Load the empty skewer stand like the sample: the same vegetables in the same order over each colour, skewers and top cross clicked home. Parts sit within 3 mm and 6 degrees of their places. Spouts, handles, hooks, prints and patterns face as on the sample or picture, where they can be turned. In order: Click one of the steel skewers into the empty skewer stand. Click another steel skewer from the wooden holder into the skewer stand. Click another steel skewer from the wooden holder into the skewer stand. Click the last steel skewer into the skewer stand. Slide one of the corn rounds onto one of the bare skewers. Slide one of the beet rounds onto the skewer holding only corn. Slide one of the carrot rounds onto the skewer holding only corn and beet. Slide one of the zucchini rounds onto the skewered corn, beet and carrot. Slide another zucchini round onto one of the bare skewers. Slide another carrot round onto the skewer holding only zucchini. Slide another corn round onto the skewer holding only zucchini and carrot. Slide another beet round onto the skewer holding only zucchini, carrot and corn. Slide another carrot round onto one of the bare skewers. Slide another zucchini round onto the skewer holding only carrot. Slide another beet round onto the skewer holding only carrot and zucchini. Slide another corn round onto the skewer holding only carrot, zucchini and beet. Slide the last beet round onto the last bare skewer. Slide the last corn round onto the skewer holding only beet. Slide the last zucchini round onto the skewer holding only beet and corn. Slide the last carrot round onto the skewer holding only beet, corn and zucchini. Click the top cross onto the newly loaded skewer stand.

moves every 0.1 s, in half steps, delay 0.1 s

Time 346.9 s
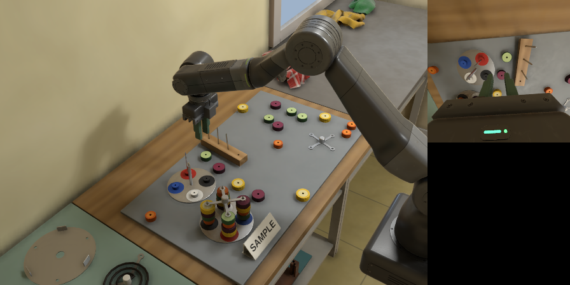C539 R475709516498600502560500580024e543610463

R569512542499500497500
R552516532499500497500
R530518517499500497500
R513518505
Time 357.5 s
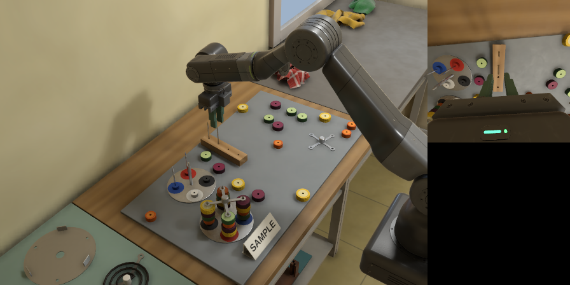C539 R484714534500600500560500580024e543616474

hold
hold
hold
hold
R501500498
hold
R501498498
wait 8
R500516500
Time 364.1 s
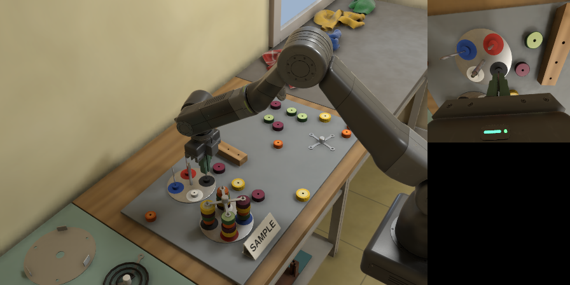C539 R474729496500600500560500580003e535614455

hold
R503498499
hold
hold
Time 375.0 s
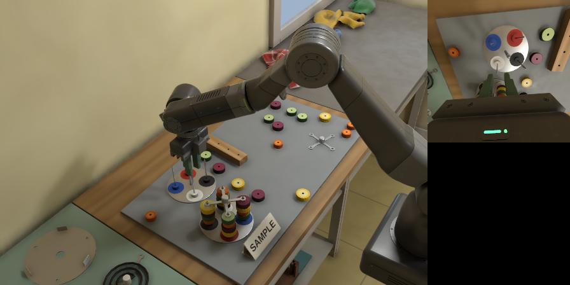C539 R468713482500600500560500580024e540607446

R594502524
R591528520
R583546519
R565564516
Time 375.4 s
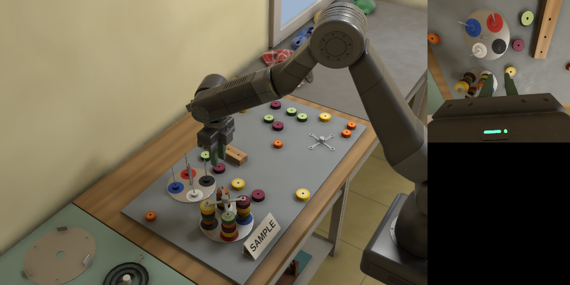C539 R487713486500600500560500580025e550598448

R546574510
R526570504
R513556501
R506540500
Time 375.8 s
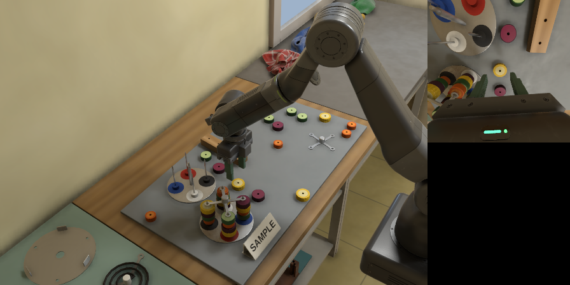C539 R497728489500600500560500580050e548601452

R503524499
R503510499
hold
hold
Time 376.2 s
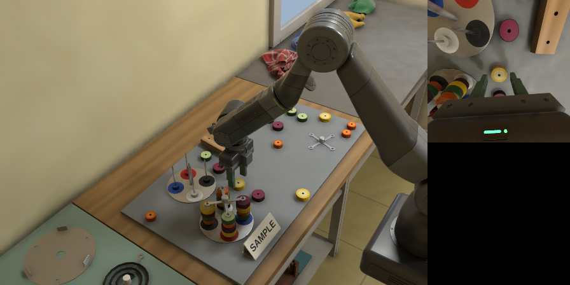C539 R498734489500600500560500580050e545604453

R504510500500500500497
R505522498
R505526498
R503520499
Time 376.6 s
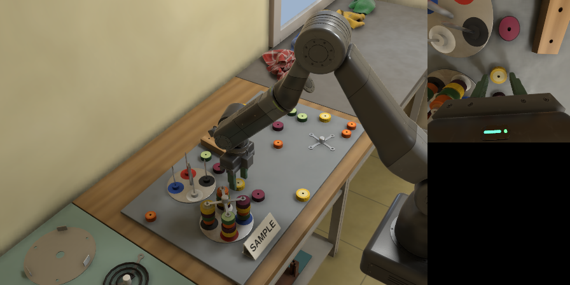C539 R498737489500600500560500580047e544605453

R503510499
hold
hold
R502498501500500500497
R502498501500500500496
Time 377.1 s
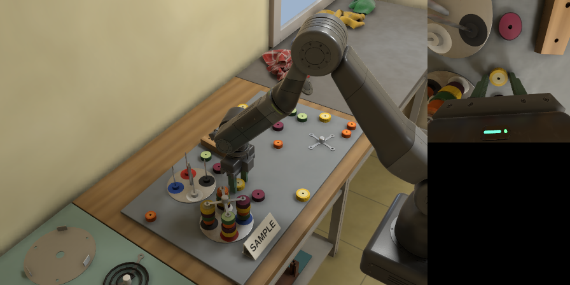C539 R499739489500600500560500580047e542607454

hold
hold
R501500498501500503497
hold
R503498499500500500497
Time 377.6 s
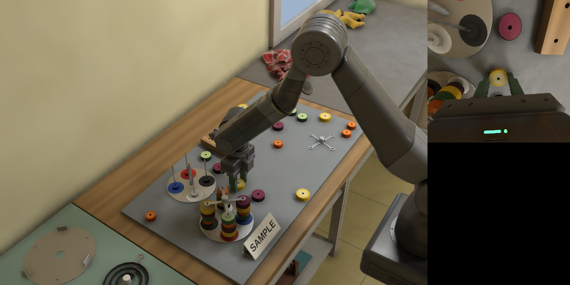C539 R499739489500600500560500580040e542607454

hold
R502498501500500500497
hold
hold
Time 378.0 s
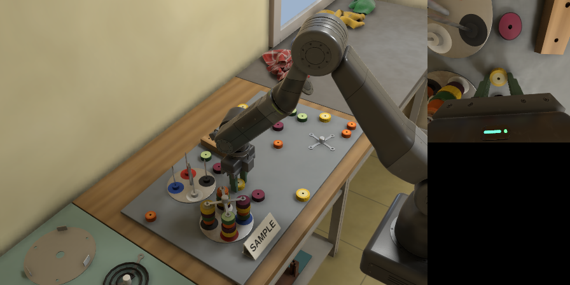C539 R499739489500600500560500580037e542607454

R500482500
R498460499
R490432502
R479414509
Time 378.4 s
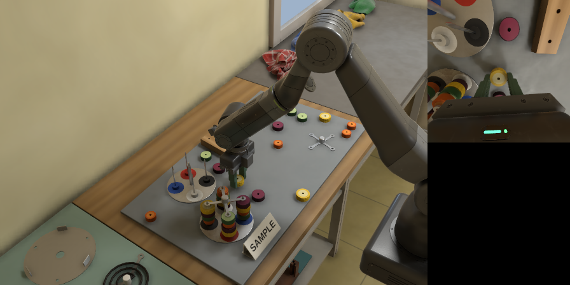C539 R498734489500600500560500580037e545604453

R460412518
R442424524
R425444529
R415462534
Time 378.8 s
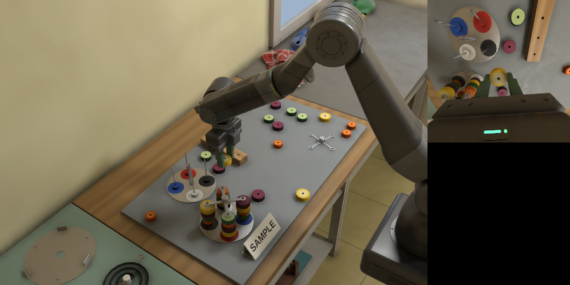C539 R488716493500600500560500580037e549600451

R411476537
R414488536
R425496529
R441502523
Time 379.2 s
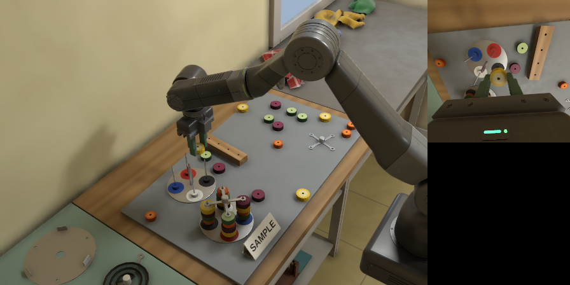C539 R468712501500600500560500580037e539610455

R462506514
R481506509
R494502504
hold
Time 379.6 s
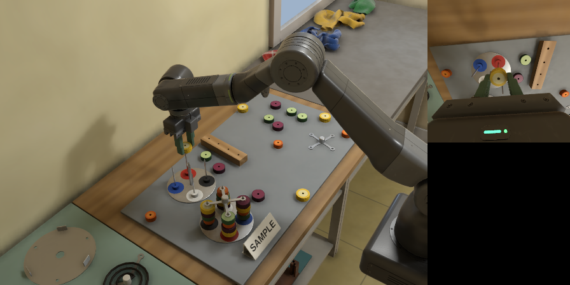C539 R460713504500600500560500580037e533618458

hold
R503508499
R500518500
R500520500
R503516499
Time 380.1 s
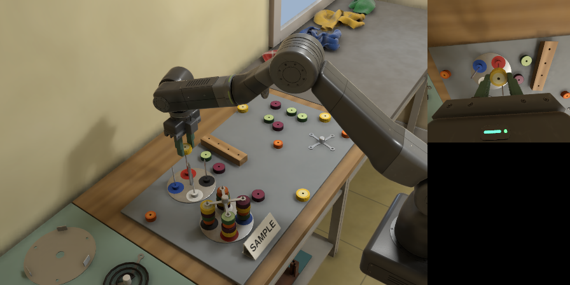C539 R460715504500600500560500580037e532619458

R504510500
R503504499
hold
hold
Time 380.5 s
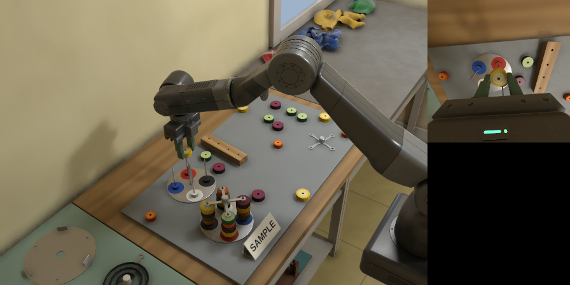C539 R460718504500600500560500580037e532620458

R503500499500500500509
hold
hold
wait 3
R502496501
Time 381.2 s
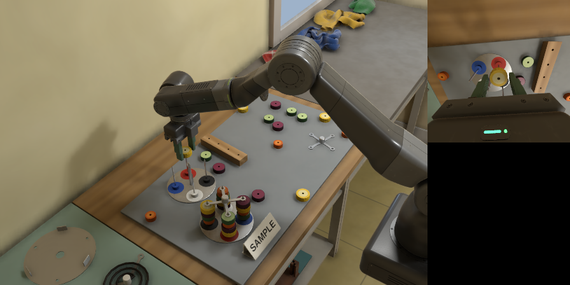C539 R460718504500600500560500580046e531620458

R501490503
R499484502
R499478502
R499478502
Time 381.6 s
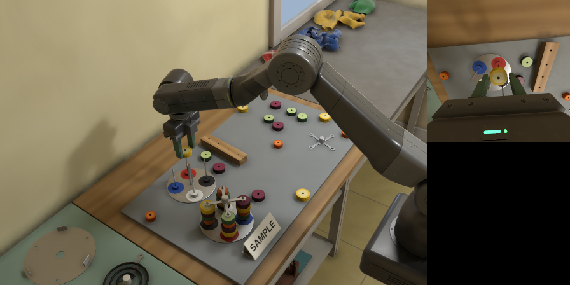C539 R460716504500600500560500580046e532620458

R499486502
hold
hold
hold
R503498499500500500472
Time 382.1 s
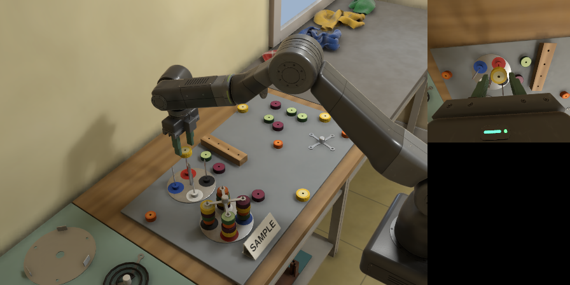C539 R459714505500600500560500580046e532619458

hold
hold
hold
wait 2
R502500501
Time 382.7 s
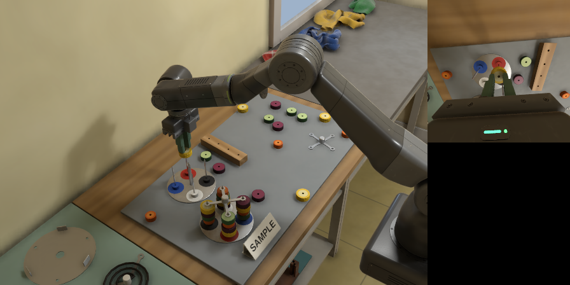C539 R459714505500600500560500580018e532619458

R502512501
R502526501
R503542499
R503556499
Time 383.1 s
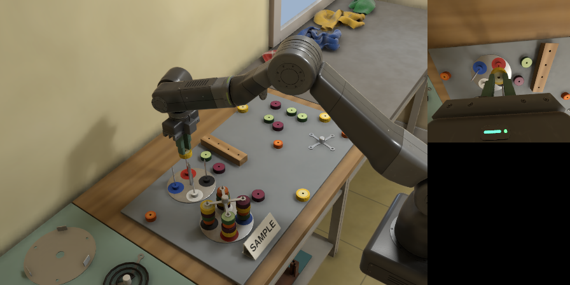C539 R459716505500600500560500580018e531621459

R503564499
R503562499
R503548499
R503532499
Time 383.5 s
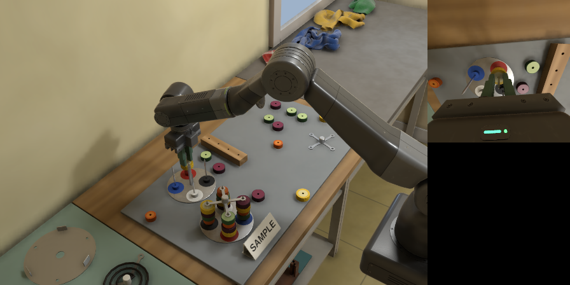C539 R459728505500600500560500580018e528626460

R504516500
hold
hold
R503490499
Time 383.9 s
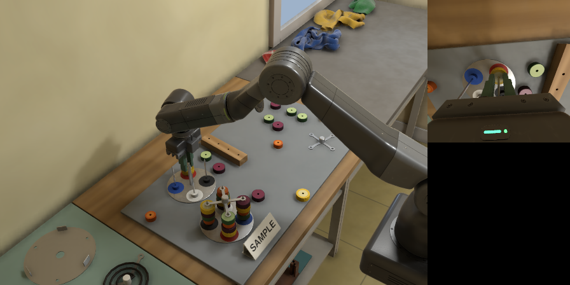C539 R459733505500600500560500580018e527628460

R503478499
R502472501
R502474501
hold
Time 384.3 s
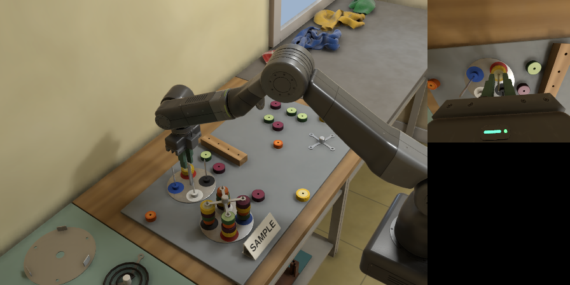C539 R460729505500600500560500580018e528626460

R503494499
hold
hold
R500482500
R503464499
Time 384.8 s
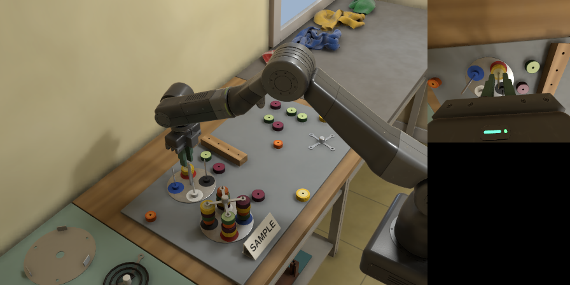C539 R460727505500600500560500580018e528625460

R510436496
R522420490500500500532
R547434476
R569460464
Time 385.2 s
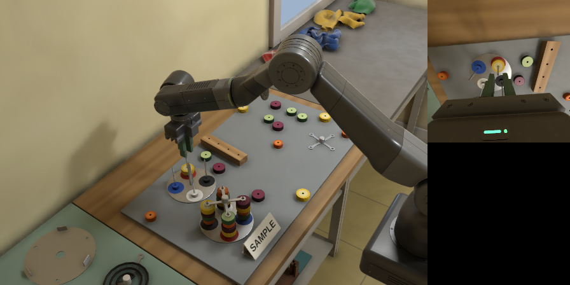C539 R461715504500600500560500580018e533618458

R584480455
R589492452
R591498453
R591500453
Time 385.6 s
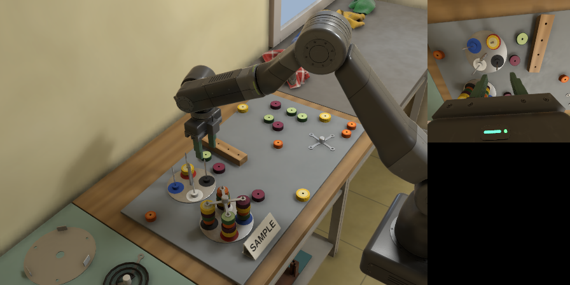C539 R478710495500600501560500580050e546603452

R589502452
R588508454
R583524456
R575542460
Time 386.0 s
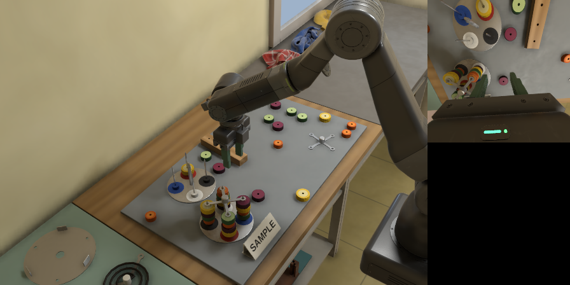C539 R498711484500600501560500580050e558593446

R559562468
R543572479
R524570488
R511558494
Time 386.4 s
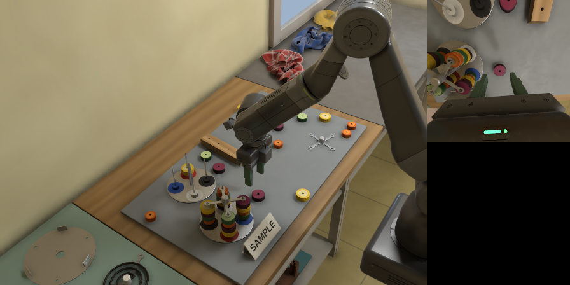C539 R511724477500600500560500580050e558592444

R506540496
R504524500
R502510501
hold
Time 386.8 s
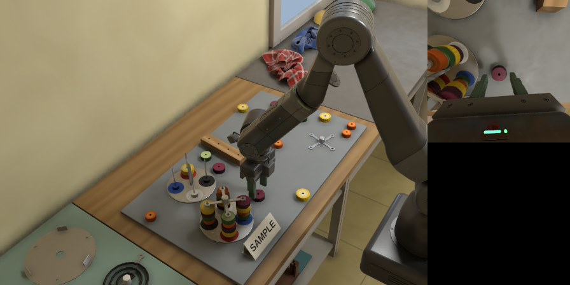C539 R512734477500600500560500580050e552597446

hold
R503510499
R504522500
R504524500
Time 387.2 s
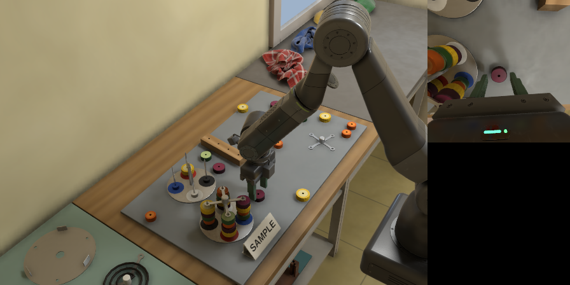C539 R512736477500600500560500580050e551598447

R504520500
R503512499
hold
hold
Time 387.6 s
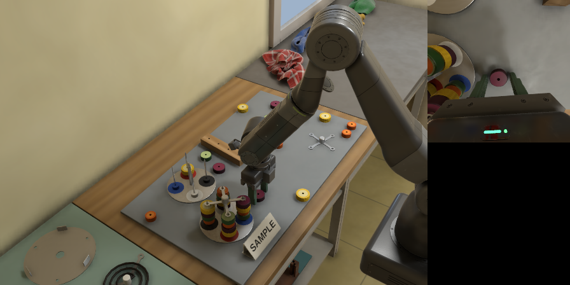C539 R513740477500600500560500580050e548600448

R502498501500500500480
hold
hold
hold
hold
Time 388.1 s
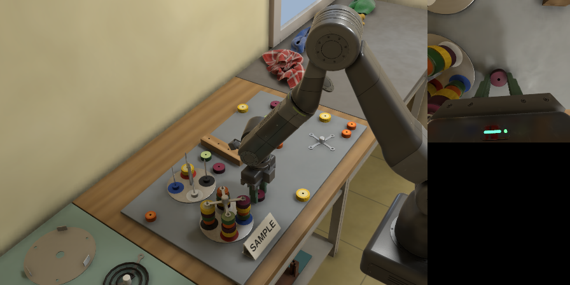C539 R513739477500600500560500580036e548600448

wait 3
R500480500
R497456501
R484430506
R469414517
R449416529
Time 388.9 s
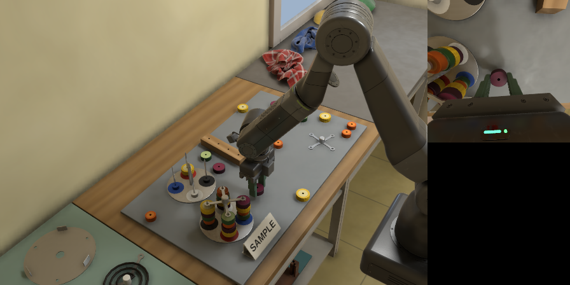C539 R511731477500600500560500580036e553596446

R430430538
R417450544
R411466548
R407476548
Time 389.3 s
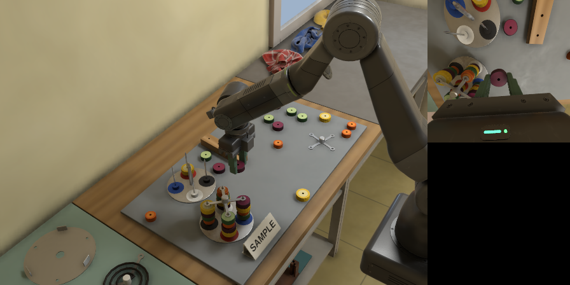C539 R496715485500600500560500580036e554595447

R406484550
R408492550
R410496549
R422500541
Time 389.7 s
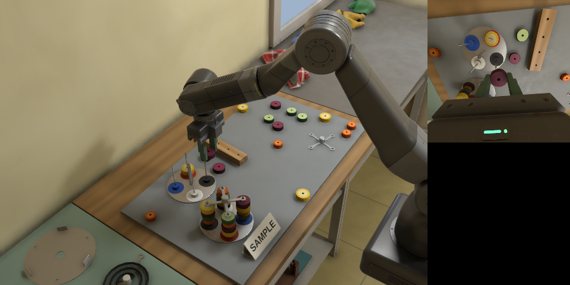C539 R475712496501600500560500580036e542606453

R437502532
R458504522
R478506512
hold
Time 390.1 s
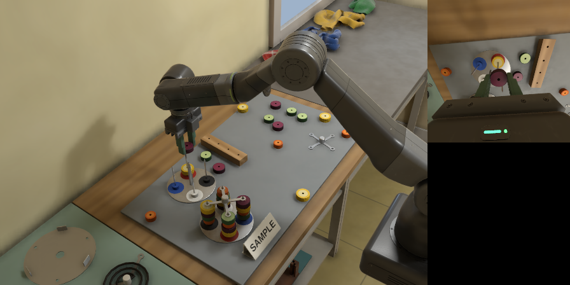C539 R461713504501600500560500580036e533618458

hold
R503498499
hold
R502500501
R502508501
